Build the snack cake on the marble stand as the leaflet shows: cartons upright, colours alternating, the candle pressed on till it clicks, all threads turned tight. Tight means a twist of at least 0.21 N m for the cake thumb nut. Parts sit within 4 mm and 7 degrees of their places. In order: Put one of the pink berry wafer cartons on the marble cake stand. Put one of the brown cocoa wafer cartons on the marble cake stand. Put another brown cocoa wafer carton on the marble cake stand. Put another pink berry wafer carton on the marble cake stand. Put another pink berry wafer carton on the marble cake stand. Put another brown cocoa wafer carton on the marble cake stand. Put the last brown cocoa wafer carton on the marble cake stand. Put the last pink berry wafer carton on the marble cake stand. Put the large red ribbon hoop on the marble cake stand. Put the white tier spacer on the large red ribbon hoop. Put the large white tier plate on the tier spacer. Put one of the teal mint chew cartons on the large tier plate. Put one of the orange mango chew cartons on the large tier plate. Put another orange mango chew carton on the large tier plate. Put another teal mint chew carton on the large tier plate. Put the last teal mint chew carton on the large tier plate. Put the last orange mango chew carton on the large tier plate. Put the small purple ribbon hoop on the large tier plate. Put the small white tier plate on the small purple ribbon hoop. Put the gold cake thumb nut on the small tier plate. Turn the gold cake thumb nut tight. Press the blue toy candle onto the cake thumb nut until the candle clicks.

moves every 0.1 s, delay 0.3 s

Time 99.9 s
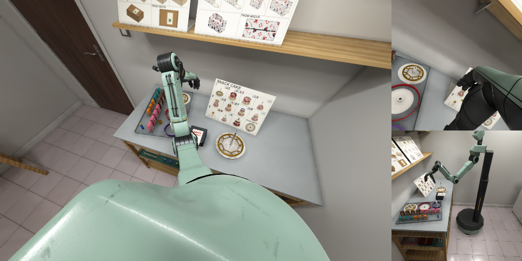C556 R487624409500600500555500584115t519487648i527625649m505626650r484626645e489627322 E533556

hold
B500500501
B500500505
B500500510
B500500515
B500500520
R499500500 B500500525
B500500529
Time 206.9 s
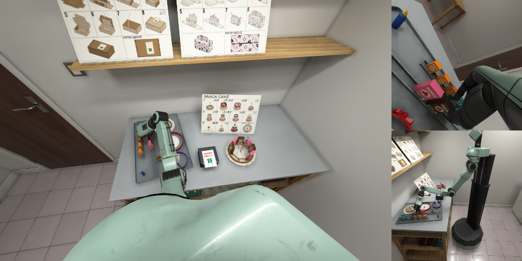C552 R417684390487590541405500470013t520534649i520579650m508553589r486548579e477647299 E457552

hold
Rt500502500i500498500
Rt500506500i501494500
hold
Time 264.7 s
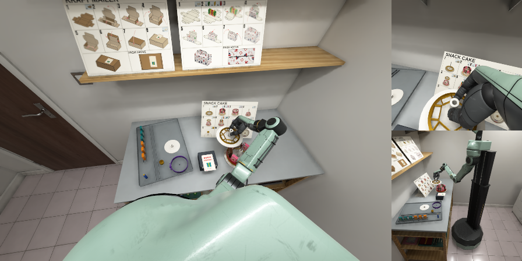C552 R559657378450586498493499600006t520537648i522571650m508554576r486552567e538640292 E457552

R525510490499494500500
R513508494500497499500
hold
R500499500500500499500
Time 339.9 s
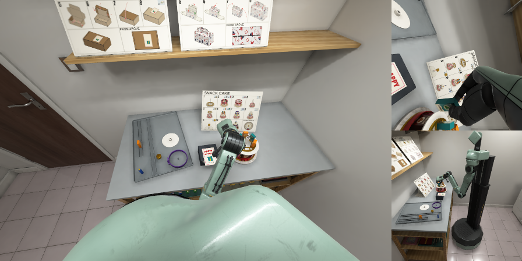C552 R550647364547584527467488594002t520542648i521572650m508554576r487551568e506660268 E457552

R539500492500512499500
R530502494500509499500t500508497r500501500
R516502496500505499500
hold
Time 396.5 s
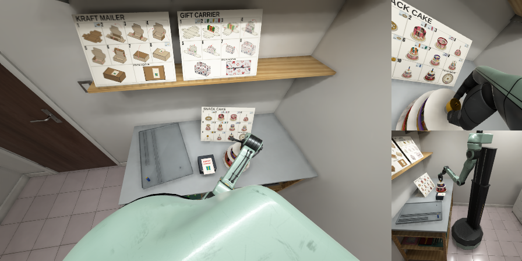C552 R581687369498600503560499580014t519532649i521577650m508554576r487552567e517656276 E457552

hold
R500501501
Rt503510498i501491498
Rt501504499i500496499
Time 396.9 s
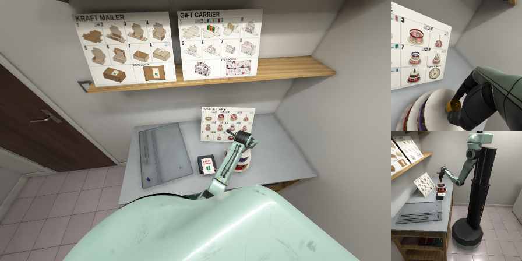C552 R581687368499600503583499556014t518532649i521577650m508554576r487552567e514656278 E457552

Rt500499500i500501500
hold
Ri500501500
Rt501500500i500501500
Rt501498500i500502500
Rt501495500i499506500m500499502r500499502
Rt501492500i499508500m500499507r500498506
Rt501495500r500497508
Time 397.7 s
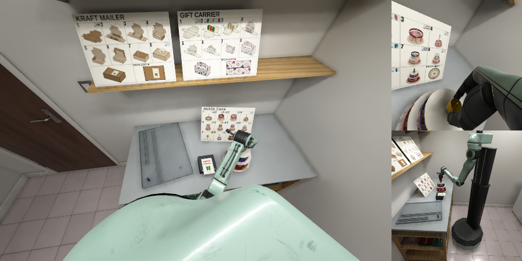C552 R581687369500600502583499556018t518530649i520579650m508554576r487552567e514656278 E457552

Rt501499500m500500507r500498508
Rm500500507r500499506
Rm500498505
Rm499500503
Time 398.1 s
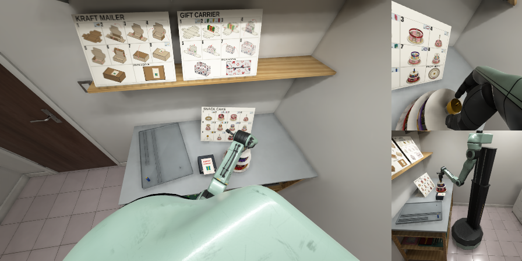C552 R581687369500600502583499556028t519523649i519587650m508553582r487549574e514656278 E457552

Rm499500502r500500501
R496499496499500500500
R491499491498500500500
R493499486498500500500
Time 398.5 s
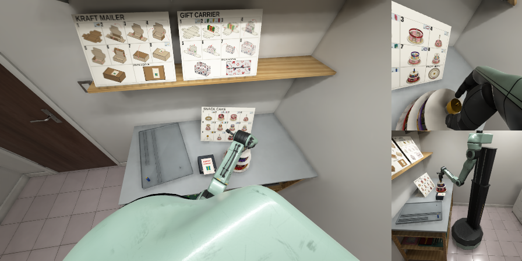C552 R581687369500600502583499556026t519524649i520588651m508552588r487548579e514656278 E457552

R498500483
R499501482i500496499
R495501484i500494499
R489501488i500494499
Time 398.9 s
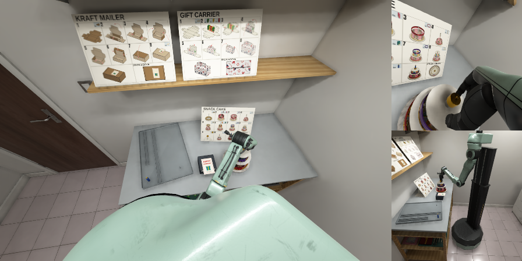C552 R578686364500600500583500556029t519524649i519592651m508552590r487548580e512657275 E457552

R485500495i500495499
R484500502
R484500509
R486500516500499500500i500498500
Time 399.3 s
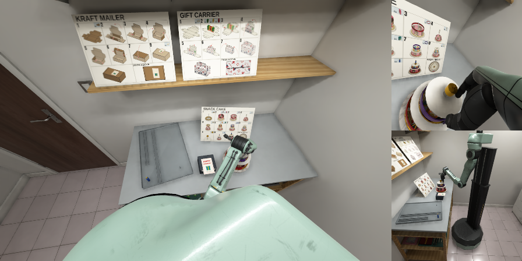C552 R575687358500600500583500556027t519524649i519588650m508552589r487548580e509659271 E457552

R491501520i500502501
R499502520i499506501
R507502518i499508501
R514501512i499510501
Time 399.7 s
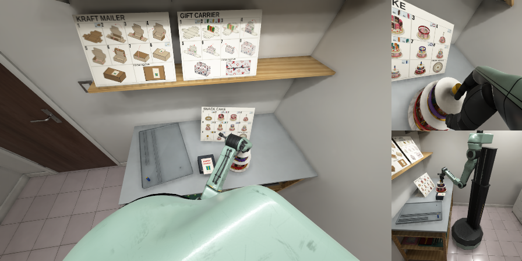C552 R570686362500600500583500555023t519524649i520580649m508552589r487548580e507660271 E457552

R518501505i498511502
R520500497i497512502
R520500490i497511501
R516501484i497506500
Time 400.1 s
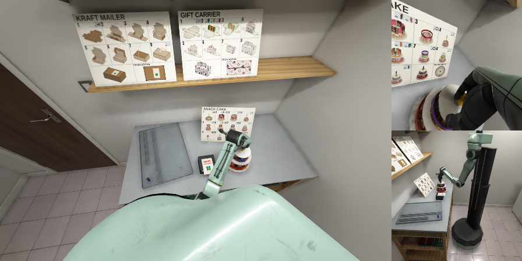C552 R572687368500600500583500556023t519525649i521582649m508552590r487548580e510658276 E457552

R508500481i498499499
R500499483i500495500
R494500486i501494500
R489501490
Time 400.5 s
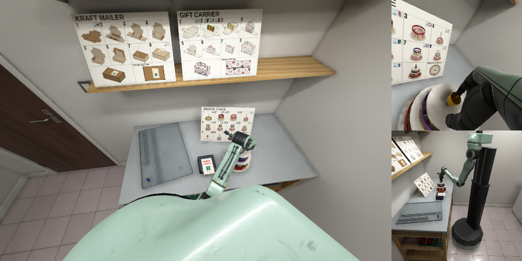C552 R578687364500600500583500556030t519525649i518594651m508552590r487548580e512658275 E457552

R486500495
R485500502i500496499
R484500509i501495499
R485501516i501495499
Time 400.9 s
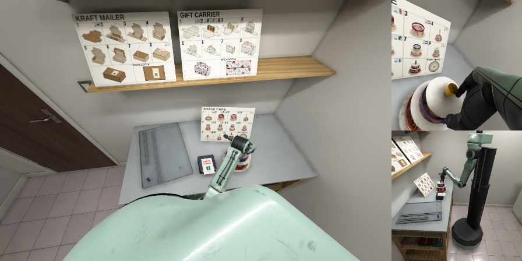C552 R575687358500600500583500556028t519524649i519591651m508552589r487548580e509660270 E457552

R489502521
R498502522i500505501
R507502519i499507501
R514501512i499509502
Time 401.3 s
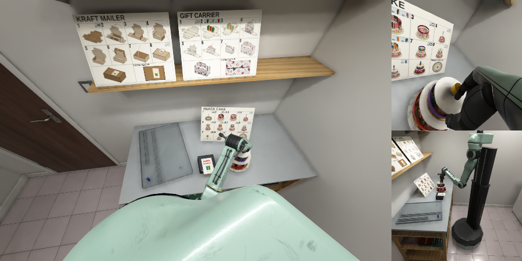C552 R570686362500600500584499555023t519524649i520581649m508552589r487548580e508660271 E457552

R518500504i498510502
R519500497i498510501
R519501490i497510501
R516501484i497505500
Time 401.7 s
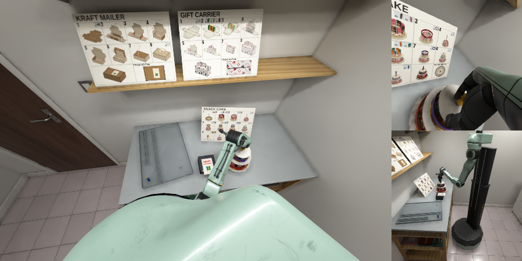C552 R572687368500600500583500556023t519525649i521582649m508552589r487548580e510658275 E457552

R509500481i498498499
R500499482i499496499
R493500486i500495500
R489501491i501496500
